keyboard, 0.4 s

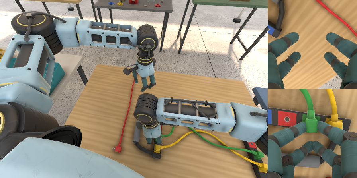R 88 531 160, 23 97 -7, -3 -7 -100, 10, tips 18 -14 129, 19 12 131, -19 5 130, -19 -3 131. L 42 426 365, 0 100 0, -47 0 88, 40, tips 19 28 131, 19 -28 131, -19 -28 131, -19 29 131. Base. Camera 588, 0 79 62, 100 0 0

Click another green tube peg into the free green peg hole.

R> f19 x10 L> x1
